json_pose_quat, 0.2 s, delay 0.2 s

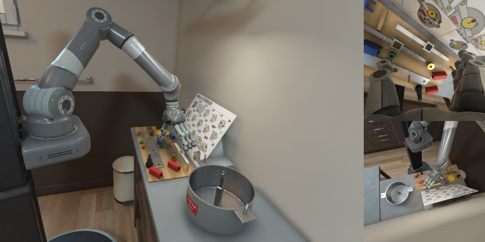R 545 -93 81, 5 -18 -98, 25 -95 19, 152, tips 0 -93 176, 30 90 178, 0 90 178, -30 90 178. Camera 24 -788 525, 58 73 -36, 80 -59 9
{"arm": {"position": [0.545, -0.093, 0.081], "rotation": [0.095, 0.987, 0.130, 0.012], "gripper": 0.152, "thumb": [0.000, -0.093, 0.176], "index": [0.030, 0.090, 0.178], "middle": [0.000, 0.090, 0.178], "ring": [-0.030, 0.090, 0.178]}}

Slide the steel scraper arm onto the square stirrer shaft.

{"arm": {"position": [0.545, -0.092, 0.062], "rotation": [0.096, 0.987, 0.130, 0.012], "index": [0.030, 0.091, 0.178], "middle": [0.000, 0.091, 0.178], "ring": [-0.030, 0.091, 0.178]}}
